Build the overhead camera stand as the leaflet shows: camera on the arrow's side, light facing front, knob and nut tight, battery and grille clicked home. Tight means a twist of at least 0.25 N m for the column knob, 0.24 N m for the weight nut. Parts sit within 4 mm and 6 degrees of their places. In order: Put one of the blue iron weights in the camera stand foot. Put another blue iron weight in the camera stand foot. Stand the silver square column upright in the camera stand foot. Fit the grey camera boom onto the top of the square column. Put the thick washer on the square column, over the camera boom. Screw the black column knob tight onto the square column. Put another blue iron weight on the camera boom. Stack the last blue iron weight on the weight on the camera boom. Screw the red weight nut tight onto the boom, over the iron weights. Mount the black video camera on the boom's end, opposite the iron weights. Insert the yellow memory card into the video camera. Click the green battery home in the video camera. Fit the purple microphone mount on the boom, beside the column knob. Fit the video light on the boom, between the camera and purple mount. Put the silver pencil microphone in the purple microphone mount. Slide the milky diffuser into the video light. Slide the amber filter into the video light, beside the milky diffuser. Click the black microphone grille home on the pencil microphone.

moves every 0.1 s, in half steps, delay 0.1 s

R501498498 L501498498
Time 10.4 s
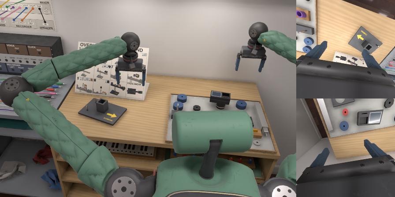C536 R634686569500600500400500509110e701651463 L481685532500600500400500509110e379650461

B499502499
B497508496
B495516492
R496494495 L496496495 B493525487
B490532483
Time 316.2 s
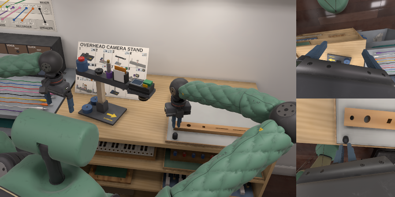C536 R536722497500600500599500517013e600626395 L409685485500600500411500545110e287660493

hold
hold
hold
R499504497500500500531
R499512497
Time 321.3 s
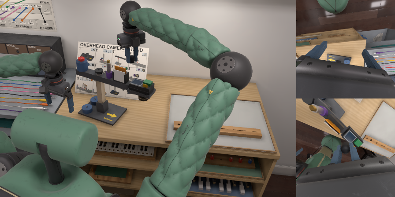C536 R481649524500600500586500551025e560602422 L409685485500600500411500545110e288659493

R406492546502492501500e416508572
R411504542500494500500e419514569
R427512536e430516560
R450518522502498501500
R477512509
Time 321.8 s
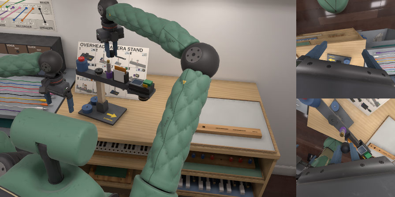C536 R459650536500600499584500555025e541602437 L409685485500600500411500545110e288659493

R493504500
hold
hold
hold
hold
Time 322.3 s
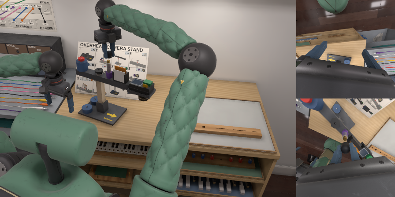C536 R457651537499600500583500555025e539603439 L409685484500600500411500545110e288659493

R497504505
R494508513
R492516512
R496518507
R499516502
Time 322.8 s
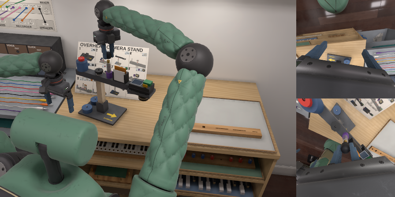C536 R455654539499600500583500555025e537605441 L409685485500600500411500545110e288659493

R501512498
R500510496
R500508496
R500508496
R500506496
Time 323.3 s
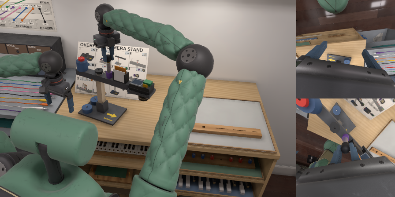C536 R455658540499600500583500555025e538606442 L409685485500600500411500545110e288659493

R501502498
R501498498
hold
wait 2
R500502496
R502506497
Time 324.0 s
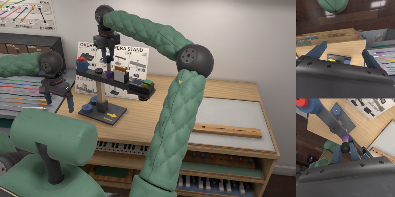C536 R455659540499600500583500555025e538606442 L409685485500600500411500545110e288659493

R501508498
R501508498
R499510497
R501514498
hold
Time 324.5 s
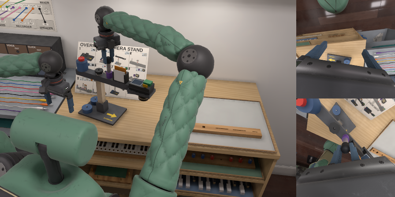C536 R455660540499600501583500555025e538607443 L409685484500600500411500545110e288659493

hold
R499506497
R499498497
R499490497
R499484497500500500500
R500478496
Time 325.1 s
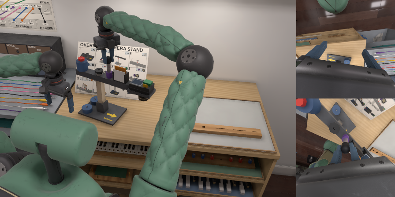C536 R455660540500600500583500555025e538607443 L409685485500600500411500545110e288659493

R500476496
hold
hold
R502498497
Re487504509
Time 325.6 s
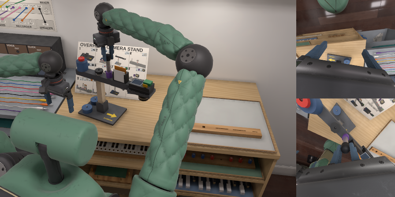C536 R455656540500600500583500555025e537606443 L409685484500600500411500545110e288659493

hold
hold
hold
hold
R502504497
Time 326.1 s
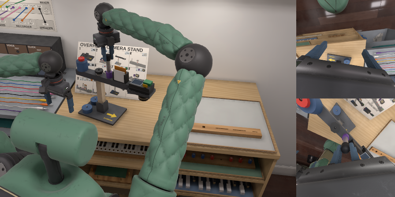C536 R455656540500600500583500555025e537605442 L409685485500600500411500545110e288659493

R502510497
R499514497
R499512497
R500506496
hold
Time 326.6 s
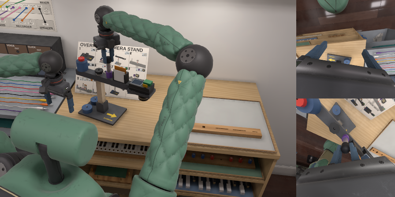C536 R455660540500600500583500555025e538606443 L409685485500600500411500545110e288659493

hold
hold
R501498498500500500515
hold
hold
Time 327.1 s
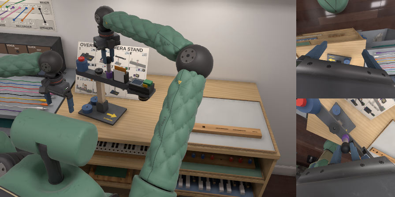C536 R455660540500600500583500555037e538606443 L409685485500600500411500545110e288659493

hold
R500488496
R500470496
R506450494
R515434495
R541432496
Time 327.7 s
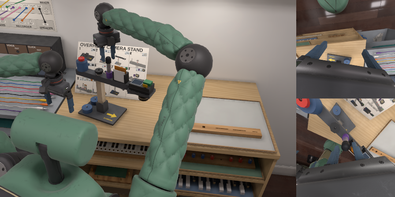C536 R455655540500600500583500555040e537605442 L409685485500600500411500545110e288659493

R572444492e523496484
R598458492e542500479
R609468490e552506479
R609482490e554514483
R602496490e550518485
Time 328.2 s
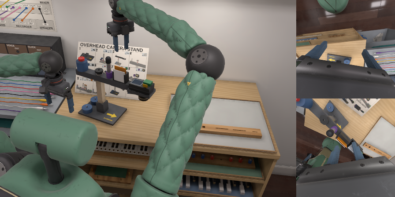C536 R474642539499600500583500555040e546603434 L409685485500600500411500545110e288658493

R584506492
R554516494
R528516494
R510508495
hold
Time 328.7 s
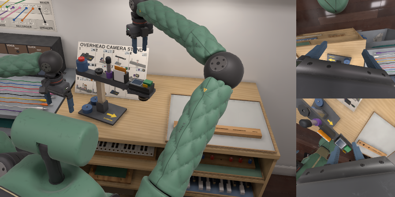C536 R492645538500600500583500555040e558606429 L409685485500600500411500545110e288659493

hold
hold
R503490492500514500540
R504486486500532500500
R507488474500554500500
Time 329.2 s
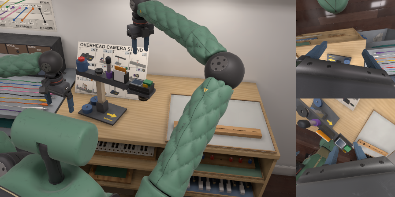C536 R493644537500600500587500550059e558606429 L409685485500600500411500545110e288659493

R511498464500570500500e493472470
R513506461500580500500e492468464
R512512463500584500500e488468466
R510518466500586500500
R510522470500584500500
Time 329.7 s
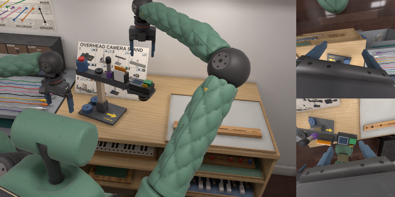C536 R495646529500600500599500486080e557597418 L409685484500600500411500545110e288659493

R508524472500584500500
R510524473500586500500e471468474
R509524475500586500500
R506526475500584500500e482482488
R507528478500584500500e496498500
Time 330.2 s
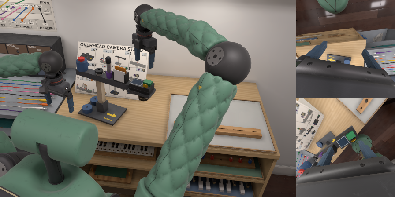C536 R497654522500600500556500417080e552587407 L409685484500600500411500545110e288659493

R509532482500586500500e512510508
R506534483500586500500e511514512
R504536486500584500500e509512513
R501536487500580500500e495502511
R502536489500574500500e502508516
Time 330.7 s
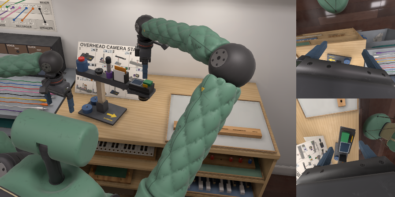C536 R499662519500600500490500400080e554588406 L409685485500600500411500545110e288659493

R501534491500556500500e504512519
R503528495500532500500
R502516497500514500500
hold
hold
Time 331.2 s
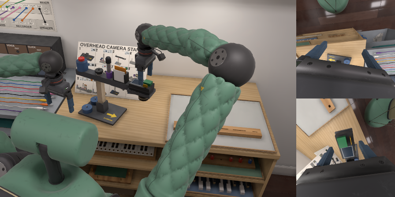C536 R499670518500600500456500410080e554588406 L409685485500600500411500545110e288659493

hold
hold
R501508498
R501518498
R501524498
R499526497
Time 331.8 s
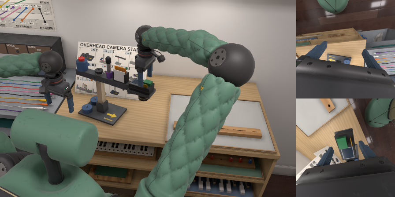C536 R499672518500600500456500410080e554589407 L409685485500600500411500545110e288659493

R499526497
R499526497
R501524498
R501520498
R502510497
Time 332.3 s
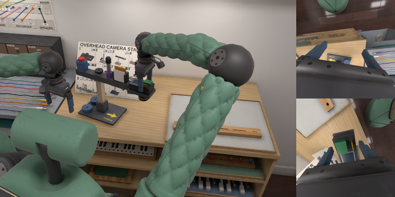C536 R499680519500600500456500410080e555591410 L409685485500600500411500545110e288659493

R500502496
hold
hold
R501498498500500500460
R501498498500500500460
R502498497500500500460
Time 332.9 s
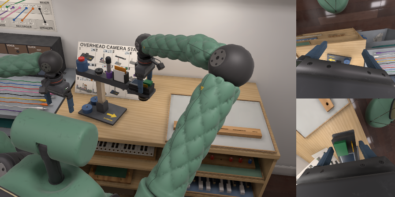C536 R499681519500600500456500410080e555591410 L409685484500600500411500545110e288659493

R500496496500500500460
R500496496500500500490
R500496496500500500490
R502496497500500500490
R503496499
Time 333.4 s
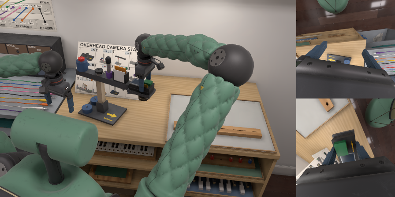C536 R498681519500600500456500410058e555591410 L409685485500600500411500545110e288659493

hold
R504498500500498500500
R503498502
R503496502502498501500
R503498502502498501500
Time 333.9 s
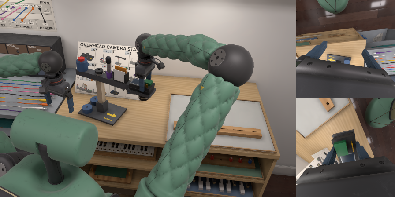C536 R499681519500600500457500410058e555591411 L409685484500600500411500545110e288659493

R504498500
hold
hold
R503498499500498500522
hold
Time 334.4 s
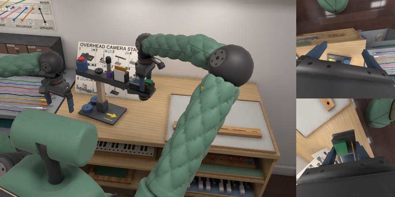C536 R499681520500600500458500409058e556591411 L409685485500600500411500545110e288659493

hold
R502498497502500501500
hold
hold
hold
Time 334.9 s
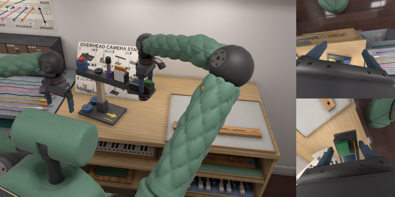C536 R499681520500600500458500409080e556591411 L409685485500600500411500545110e288659493

hold
hold
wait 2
R500494496
R500478496
R499460497
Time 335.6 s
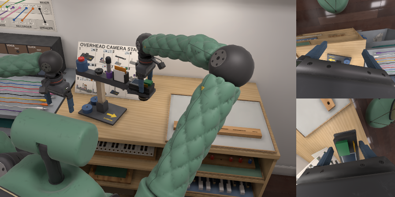C536 R499681520500600500458500409080e556591411 L409685485500600500411500545110e288659493

R501442498
R502430497
R502414497
R502404497
R506394499
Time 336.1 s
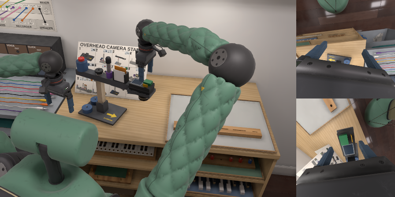C536 R499664520500600500458500409080e555589407 L409685484500600500411500545110e288659493

R511390498e479486496
R523396498
R533410500
R547468502
R553530503
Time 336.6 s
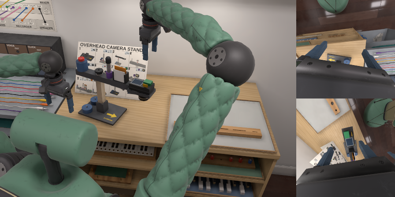C536 R504638520500600500458500409080e552585402 L409685484500600500411500545110e288659493

R543556504
R523542501
R505522496
R499506494
hold
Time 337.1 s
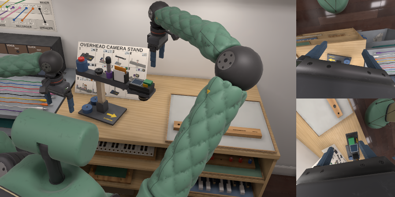C536 R511649521500600500458500409080e557588402 L409685485500600500411500545110e288659493

hold
hold
hold
hold
hold
hold
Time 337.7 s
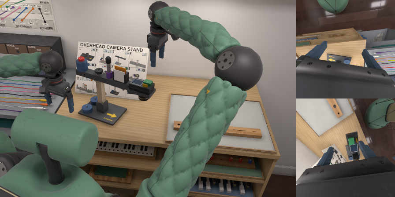C536 R512648521500600500458500409080e558588402 L409685485500600500411500545110e288659493

hold
hold
hold
hold
hold
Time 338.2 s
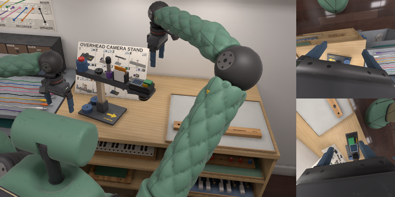C536 R511648521500600500458500409080e557588402 L409685485500600500411500545110e288659493

hold
hold
hold
hold
hold
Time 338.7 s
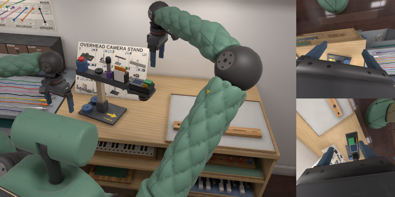C536 R511648521500600500458500409080e558588402 L409685485500600500411500545110e288659493

done
